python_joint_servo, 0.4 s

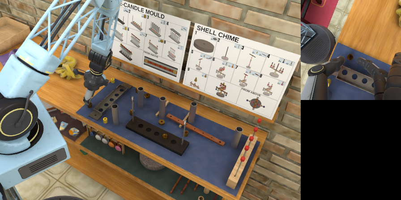R joints -10 49 25 126 -9 13 -8, 439 322 74, -21 21 -95, 72 70 0, 35, tips 0 -30 176, 30 123 158, 0 28 178, -30 123 158. Torso joints 593. Camera 79 -702 1078, 42 58 -70, 82 -57 1
arm.servo_j([-0.173, 0.860, 0.433, 2.192, -0.162, 0.225, -0.133])
arm.gripper.move(0.035)
arm.move_thumb(0.000, -0.030, 0.176)
arm.move_index(0.030, 0.123, 0.158)
arm.move_middle(0.000, 0.028, 0.178)
arm.move_ring(-0.030, 0.123, 0.158)
torso.move(0.593)

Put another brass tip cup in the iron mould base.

arm.servo_j([-0.175, 0.878, 0.435, 2.188, -0.165, 0.213, -0.138])
arm.move_index(0.030, 0.125, 0.157)
arm.move_ring(-0.030, 0.125, 0.157)
